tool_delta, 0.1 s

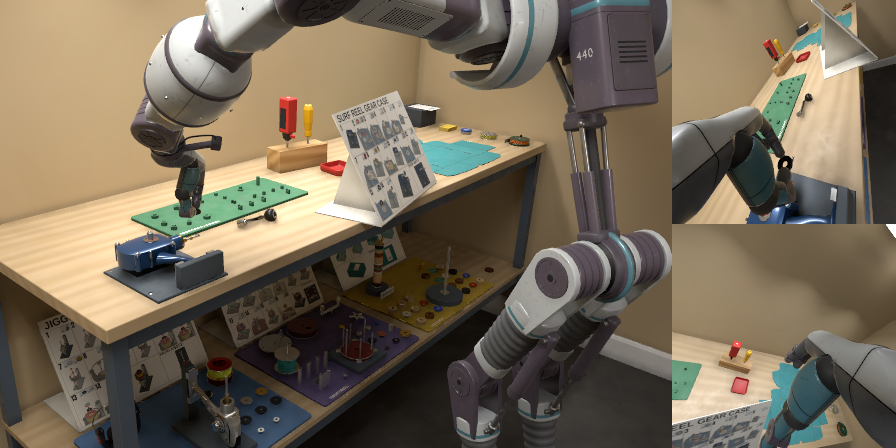R 166 17 1769, 0 100 0, -44 0 90, 119, tips 21 -14 152, 30 130 154, 6 130 155. L -283 467 1221, -1 100 3, 0 3 -100, 10, tips 24 -35 134, 26 -76 136, 8 -56 78. Base. Camera 584, 1 37 93, 100 -3 0

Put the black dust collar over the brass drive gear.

R500501500500500500500t500500500 L451520512499500500490t500493498i501507497m500500500 B500500500
